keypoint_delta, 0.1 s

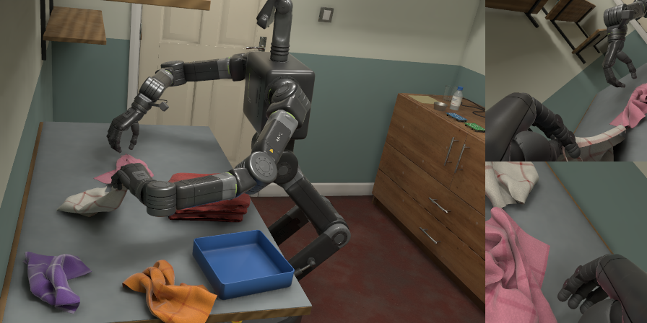R -315 715 1640, -1 100 0, -73 -1 -68, 33, tips 15 23 124, 21 71 125, 4 71 125, -12 71 121, -28 73 109. L -219 658 1239, -37 75 55, 43 66 -62, 0, tips 7 -63 117, 22 -47 122, 4 -72 128, -12 -54 121, -28 -56 109. Base. Camera 784, 5 40 92, 99 -13 0

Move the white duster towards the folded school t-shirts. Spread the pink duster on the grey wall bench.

R502508520504500492502501509t500500500i500500500m500499500r500501500l500500500 L500500500502503497498497502t512479487i498512494m501520492r500500500l500500500 B500500500
